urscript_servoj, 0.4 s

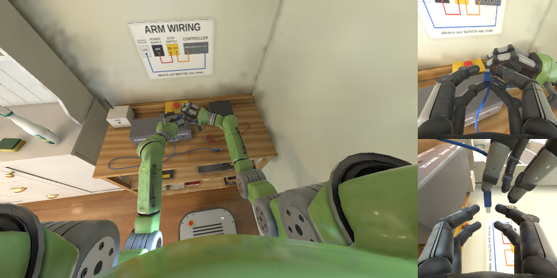R joints -3 7 24 64 107 -71 -65, 637 54 185, 44 90 0, 0 0 100, 27, tips 19 -21 147, 18 22 146, -18 20 147, -18 -20 147. L joints -6 -30 43 101 33 -52 86, 585 83 205, 89 -33 -31, -35 -94 1, 28, tips 18 22 147, 18 -22 147, -18 -9 147, -18 9 147. Torso joints 706. Base. Camera 102 -10 739, 53 -7 -85, -14 -99 0
servoj([-0.0601, 0.1244, 0.4115, 1.1117, 1.8685, -1.2374, -1.1427]) # right
rq_move(201) # right
set_thumb([0.019, -0.021, 0.147]) # right
set_index([0.018, 0.022, 0.146]) # right
set_middle([-0.018, 0.020, 0.147]) # right
set_ring([-0.018, -0.020, 0.147]) # right
servoj([-0.1125, -0.5254, 0.7550, 1.7692, 0.5700, -0.9125, 1.5044]) # left
rq_move(198) # left
set_thumb([0.018, 0.022, 0.147]) # left
set_index([0.018, -0.022, 0.147]) # left
set_middle([-0.018, -0.009, 0.147]) # left
set_ring([-0.018, 0.009, 0.147]) # left
set_torso([0.706])
set_base([0.000, 0.000, 0.0000])

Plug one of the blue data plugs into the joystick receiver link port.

servoj([-0.0096, 0.1030, 0.4210, 1.1320, 1.8905, -1.2995, -1.1148]) # right
rq_move(200) # right
set_middle([-0.018, 0.022, 0.147]) # right
set_ring([-0.018, -0.022, 0.147]) # right
servoj([-0.1017, -0.5257, 0.7524, 1.7686, 0.5788, -0.9114, 1.4948]) # left
rq_move(197) # left
set_middle([-0.018, -0.001, 0.144]) # left
set_ring([-0.018, 0.000, 0.144]) # left
set_base([0.000, 0.000, 0.0001])
